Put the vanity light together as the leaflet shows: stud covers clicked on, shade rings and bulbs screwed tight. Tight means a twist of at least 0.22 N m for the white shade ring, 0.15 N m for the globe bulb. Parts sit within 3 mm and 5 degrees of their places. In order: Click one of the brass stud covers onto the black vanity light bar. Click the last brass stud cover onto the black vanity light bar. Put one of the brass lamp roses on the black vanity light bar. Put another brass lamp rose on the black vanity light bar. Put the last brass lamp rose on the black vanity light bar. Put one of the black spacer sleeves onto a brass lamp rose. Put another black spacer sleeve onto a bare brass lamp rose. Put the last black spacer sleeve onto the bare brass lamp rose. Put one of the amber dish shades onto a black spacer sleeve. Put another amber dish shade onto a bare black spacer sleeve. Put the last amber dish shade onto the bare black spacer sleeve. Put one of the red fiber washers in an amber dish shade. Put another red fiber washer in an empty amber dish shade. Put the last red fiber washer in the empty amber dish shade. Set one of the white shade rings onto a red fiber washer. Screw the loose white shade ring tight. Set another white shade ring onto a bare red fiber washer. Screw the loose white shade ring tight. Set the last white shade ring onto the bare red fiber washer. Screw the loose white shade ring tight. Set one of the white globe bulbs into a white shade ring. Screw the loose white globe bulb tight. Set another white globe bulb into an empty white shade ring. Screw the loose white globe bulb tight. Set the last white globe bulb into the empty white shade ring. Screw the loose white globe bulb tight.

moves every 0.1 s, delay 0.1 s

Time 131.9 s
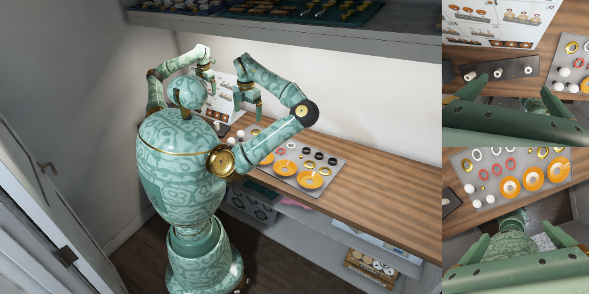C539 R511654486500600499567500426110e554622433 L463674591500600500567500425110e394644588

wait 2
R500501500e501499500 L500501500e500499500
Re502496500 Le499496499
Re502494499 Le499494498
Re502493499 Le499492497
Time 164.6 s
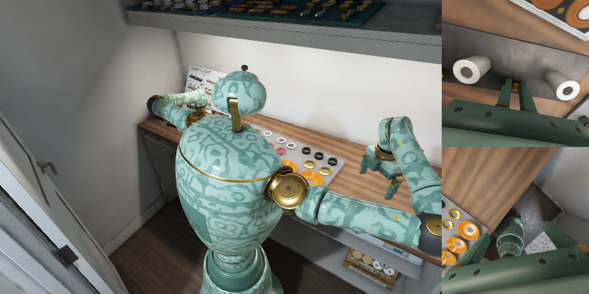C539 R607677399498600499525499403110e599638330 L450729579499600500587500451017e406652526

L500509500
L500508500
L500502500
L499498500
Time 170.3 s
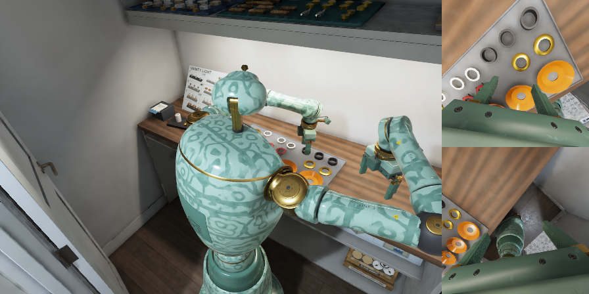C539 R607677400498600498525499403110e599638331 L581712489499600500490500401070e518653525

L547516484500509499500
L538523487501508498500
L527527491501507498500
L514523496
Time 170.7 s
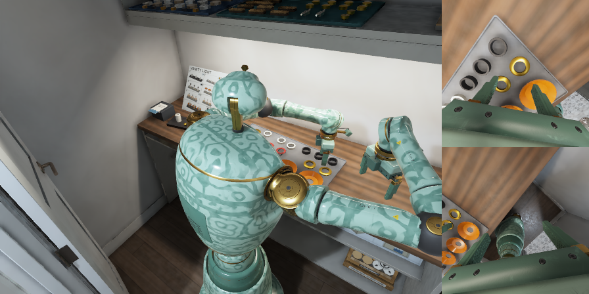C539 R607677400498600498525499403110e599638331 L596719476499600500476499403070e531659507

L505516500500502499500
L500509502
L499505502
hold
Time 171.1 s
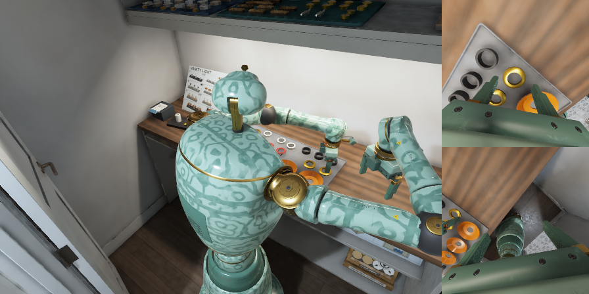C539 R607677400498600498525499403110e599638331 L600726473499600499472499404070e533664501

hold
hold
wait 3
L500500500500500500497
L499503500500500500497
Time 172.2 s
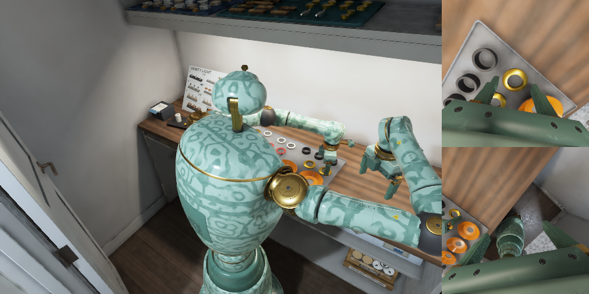C539 R607677400498600499525499403110e599638330 L599731474499600499472499404067e533666501

L500509500
L500504500
L500502499
hold
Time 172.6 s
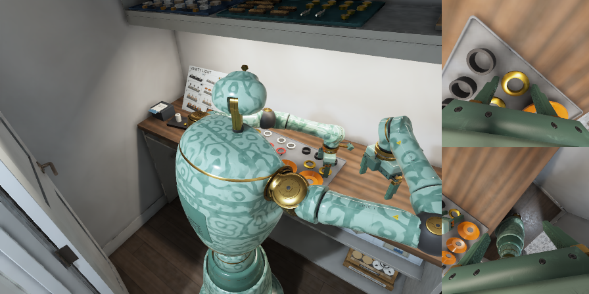C539 R607677400498600499525499403110e599638330 L599734474499600499472499404067e532668500

L499500499500500500485
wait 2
L500499500
L500499500500500500493
L500499500500500500504
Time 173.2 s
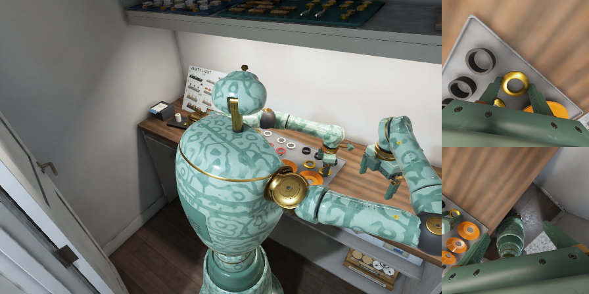C539 R607677400498600499525499403110e599638330 L599734474499600499472499404057e532668500

hold
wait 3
L499494500
L499486500
L496476501500496500500
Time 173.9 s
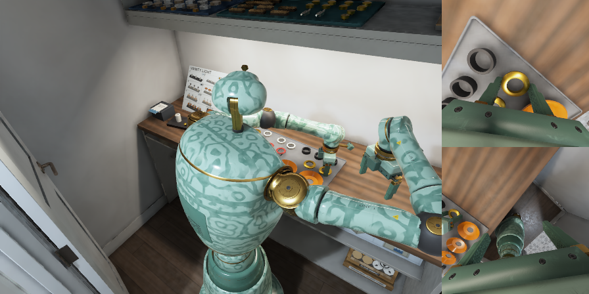C539 R607677400498600499525499403110e599638330 L599733474500600499472499404057e532668500

L492468502501492500500
L483466504500490500500
L474468508500489501500
L465474511499487501500
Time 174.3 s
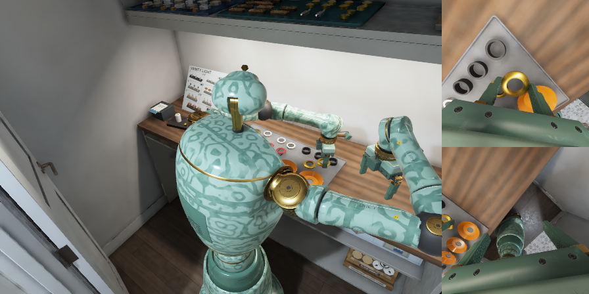C539 R607677400498600499525499403110e599638330 L595720477501600500483500401057e530661507

L460479513499486501500
L456484514499485501500
L454488515500484501500
L452492516500484501500
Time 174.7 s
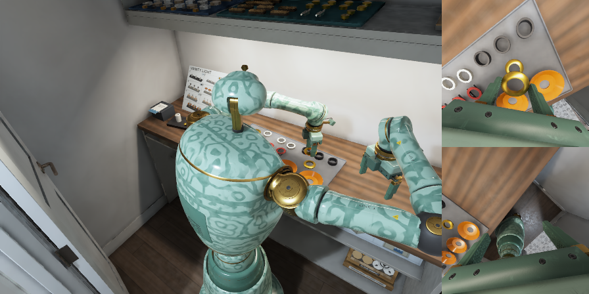C539 R607677400498600499525499403110e599638330 L581712488501600500504500400057e520654523

L450494516499483501500
L449496516499482501500
L449497516499481501500
L450499516499481501500
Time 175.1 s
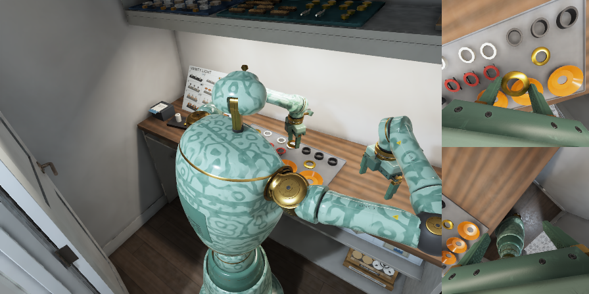C539 R607677400498600499525499403110e599638330 L564709502501600500529500404057e503649537

L450499516500482501500
L449500516500482501500
L449500516500481501500
L448500515499481501500
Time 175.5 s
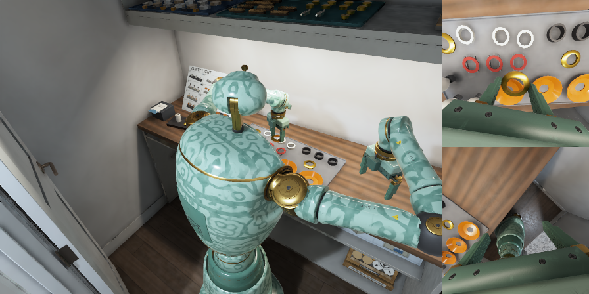C539 R607677400498600499525499403110e599638330 L547709516501600500553500415057e484647546

L448500515499482501500
L447500516500482500500
L446500516500482500500
L446501515500483501500
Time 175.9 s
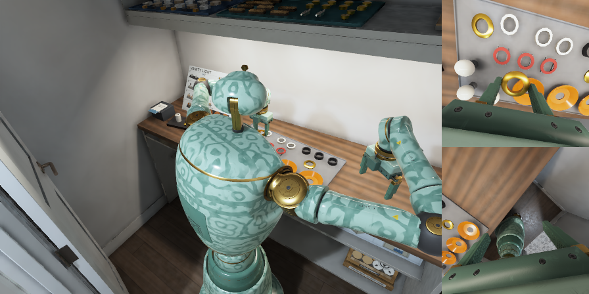C539 R607677400498600499525499403110e599638330 L528709530501600500574499433057e461647549

L447501515500484501500
L447500515500486501500
L447500515499489500500
L447500515500493500500
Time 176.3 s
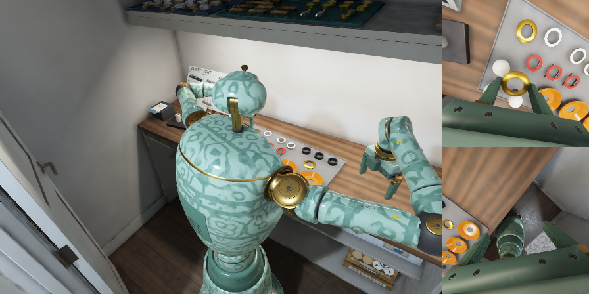C539 R607677400498600499525499403110e599638330 L509709544500600500587500450057e439648545

L447500514
L447500514
L447500515
L447500515500500500500
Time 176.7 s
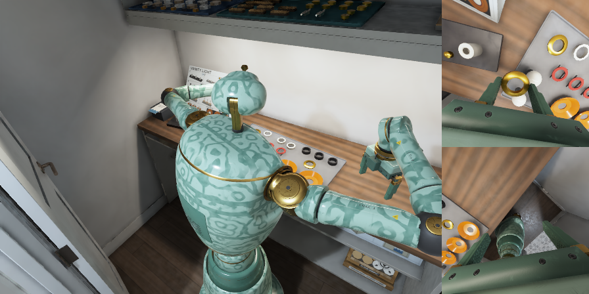C539 R607677400498600499525499403110e599638330 L490709557500600500589500454057e422650538

L448500514
L447500514
L447500515
L447500515e491504486
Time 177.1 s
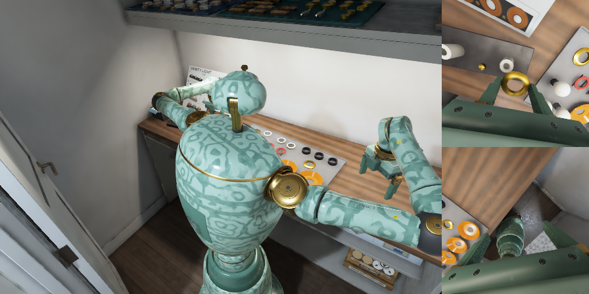C539 R607677400498600499525499403110e599638330 L470709571500600499589500454057e411651530

L448500514e494505489
L448500514501500500500e495504492
L448501514e498502496
L453503513e500501500
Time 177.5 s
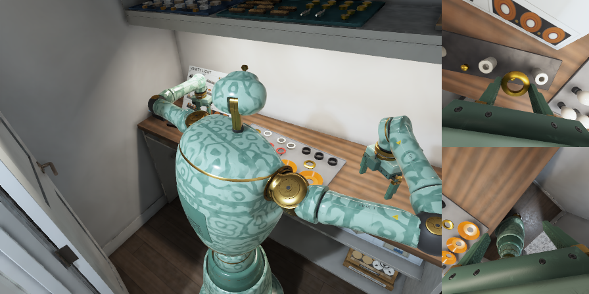C539 R607677400498600499525499403110e599638330 L451709584500600499589499454057e407653527

L460507511e501500503
L475510508e501500504
L488510504e501500503
L496507502e500501501
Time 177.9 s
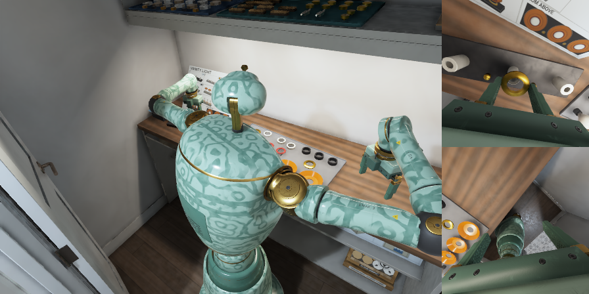C539 R607677400498600499525499403110e599638330 L439712593500600499589500454057e408653527

L500504500
hold
hold
hold
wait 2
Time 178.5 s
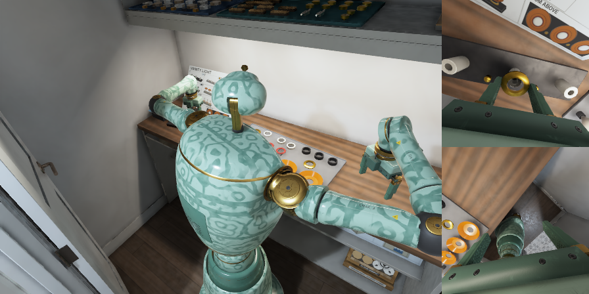C539 R607677400498600499525499403110e599638331 L438714593500600500589500454057e408653527

L499504500
L499508500
L499511499
L499513499
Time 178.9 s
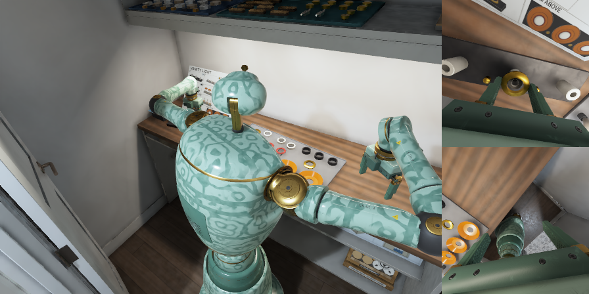C539 R607677400498600499525499403110e599638331 L438717593499600500589500454057e408653528

L500519500
L500524500
L500522499
L500515500
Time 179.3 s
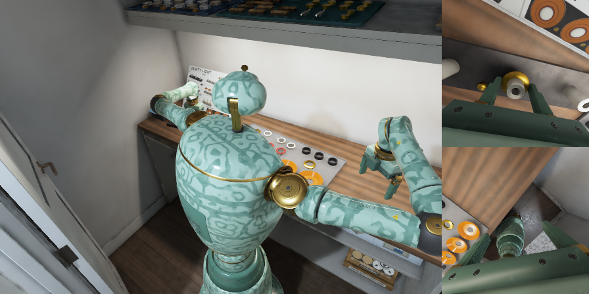C539 R607677400498600499525499403110e599638330 L438725593499600499589500454057e409653529

L500508500
L500504499
hold
hold
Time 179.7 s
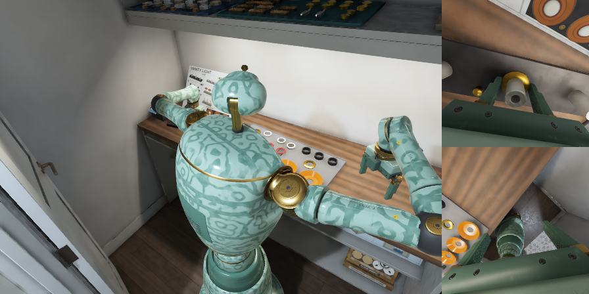C539 R607677400498600499525499403110e599638330 L438729593499600500589500454057e410653529

hold
L500500500500500500510
hold
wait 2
L500496500
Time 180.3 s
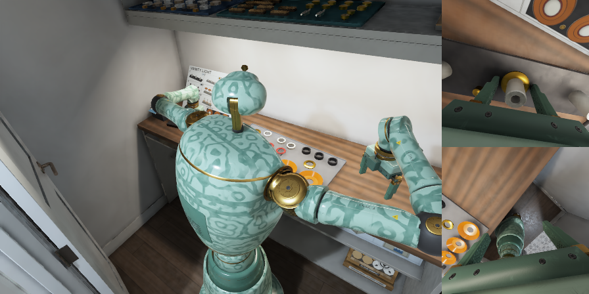C539 R607677400498600499525499403110e599638331 L438729593499600500589500454067e410653529

L500490500
L500482499
L499472499
L502468499
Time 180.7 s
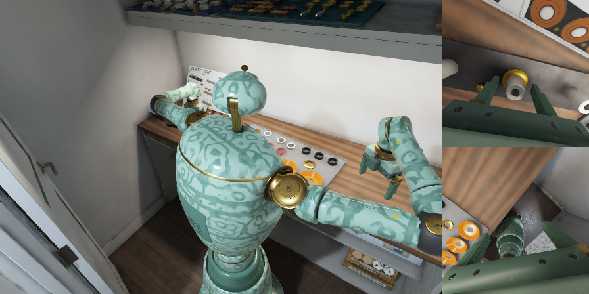C539 R607677400498600498525499403110e599638331 L438724593499600500589500454067e409653528

L508470498500501500500e497501496
L519477495499503500503e497502496
L533485491499504500500e499501497
L543491487499504500500e499500498
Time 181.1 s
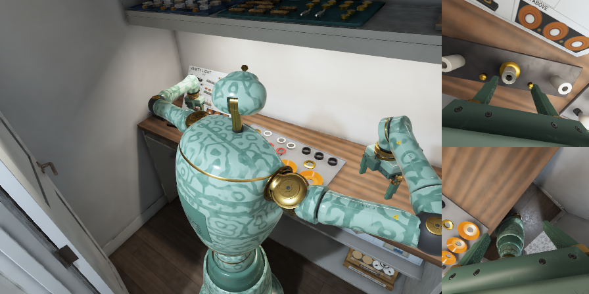C539 R607677400498600498525499403110e599638331 L441713591500600500588500452070e407653527

L549496486500504500500
L552498485500505499500
L552499485499505499500
L553500485499505500500
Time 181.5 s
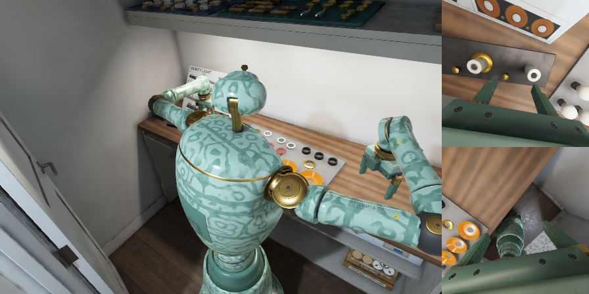C539 R607677400498600498525499403110e599638331 L460710578500600501584501446070e407653527

L553500485499505500500
L553500485499506499500
L553500484499506499500
L553499484500506499500
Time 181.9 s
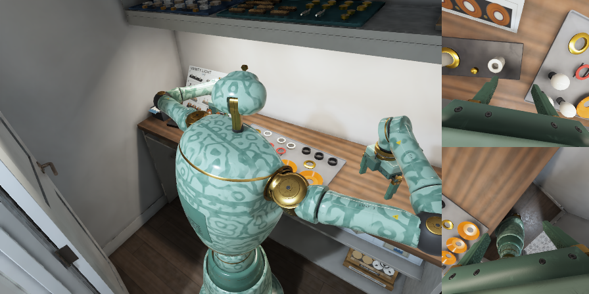C539 R607677400498600498525499403110e599638331 L480711564499600500580501439070e413651532

L552499485500506500500
L552500485499506500500
L552500485499506500500e528497531
L552499485500506500500e531494530
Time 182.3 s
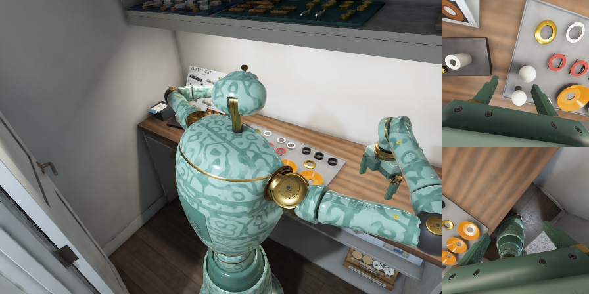C539 R607677400498600498525499403110e599638331 L499711550499600500574500433070e425651540

L551498486501506499500e533494528
L551499485500506499500e539495528
L551500485500506500500
L552500485500506500500
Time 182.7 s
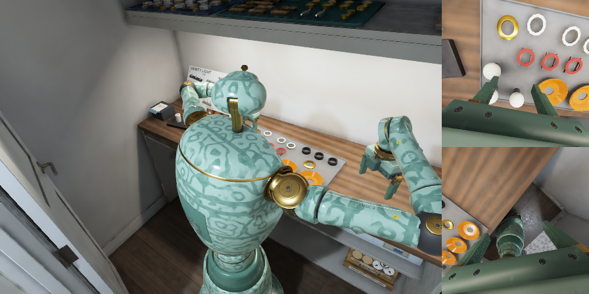C539 R607677400498600498525499403110e599638331 L518710537499600500568500426070e444648547

L552499485500506499500
L551499485500506499500
L551499485500506500500
L552499485500506500500
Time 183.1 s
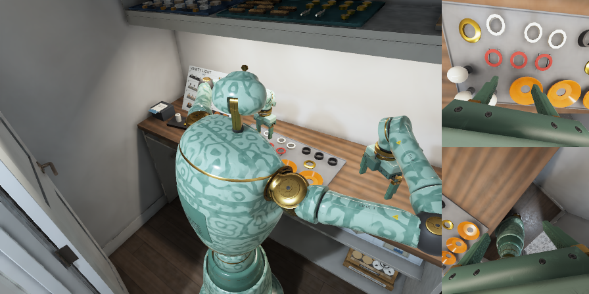C539 R607677400498600498525499403110e599638331 L537711523499600500561500421070e467647549

L552499485500506499500
L552500485500505499500
L552501486500505499500
L552503486501506499500
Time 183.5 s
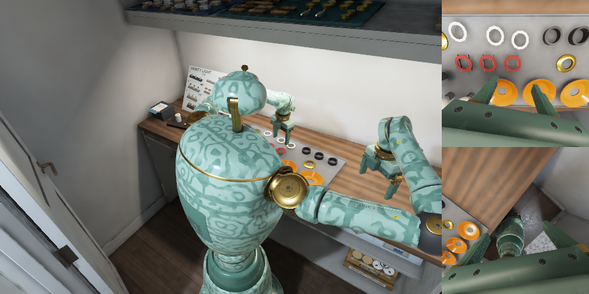C539 R607677400498600498525499403110e599638331 L556711509499600500554500416070e490646544

L552505485501506499500
L551509485500505499500
L550514486500504499500
L544520488500504498500
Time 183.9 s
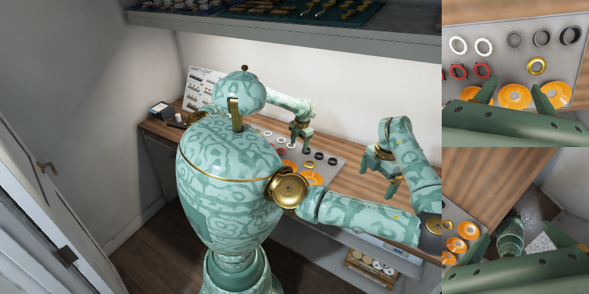C539 R607677400498600498525499403110e599638331 L574714495498600500547500412070e510648533

L534525491501504498500
L521525495501503499500
L509520499500502499500
L502513501
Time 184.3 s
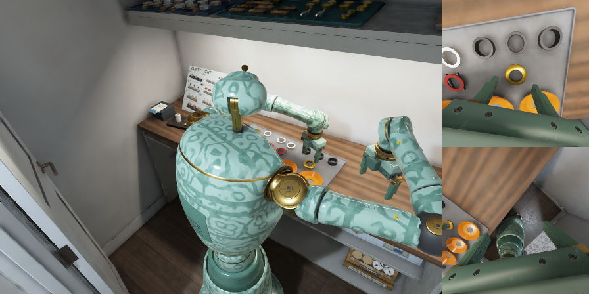C539 R607677400498600498525499403110e599638331 L585724487499600500543500410070e522655521

L500507501
L500503501
hold
L499500500
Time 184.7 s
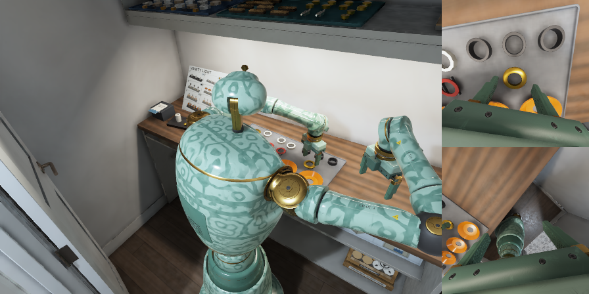C539 R607677400498600499525499403110e599638331 L585727487500600499543499410070e522658521

hold
hold
hold
L499503500
L499507500
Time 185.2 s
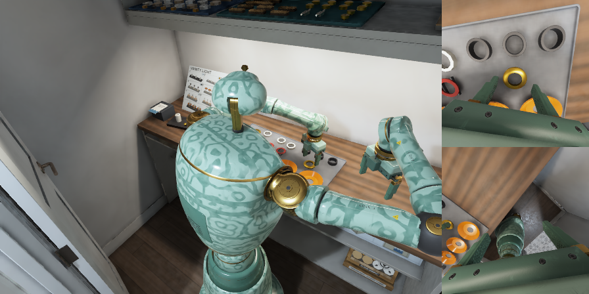C539 R607677400498600499525499403110e599638330 L585727487500600499543499410070e522658521

L499512499
L499514499
L499512500
L499508500
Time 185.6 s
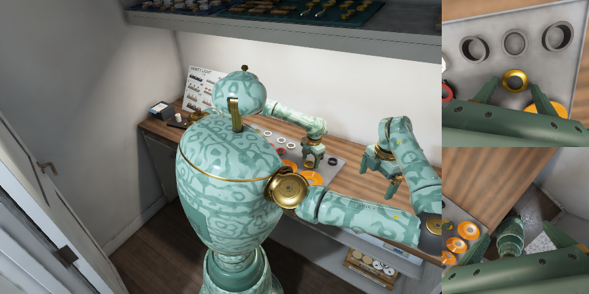C539 R607677400498600499525499403110e599638330 L585732487500600499543499410070e522661520

L499504500
L500502499
hold
hold
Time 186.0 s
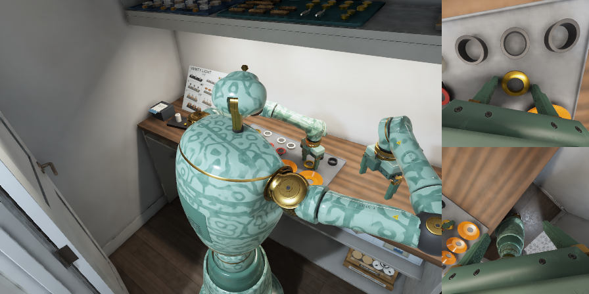C539 R607677400498600499525499403110e599638331 L585734487500600499543499410070e522662520

L499499500500500500482
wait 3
L500499500500500500494
hold
hold
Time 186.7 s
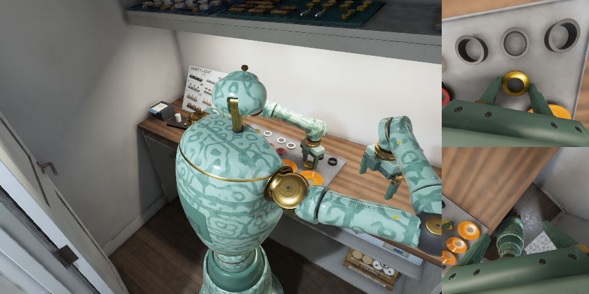C539 R607677400498600499525499403110e599638331 L585734487500600499543500410056e522662520

L500494499
L499486499
L496475501501499500500
L491467503501497500500
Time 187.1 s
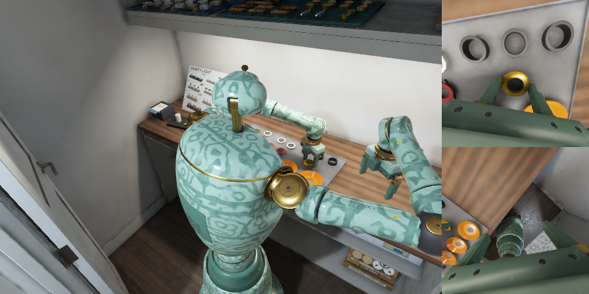C539 R607677400498600499525499403110e599638331 L585730487500600499543499410056e521661521

L484464504500497500500
L476466507499497501500
L467471510499496501500
L461476512499495501500
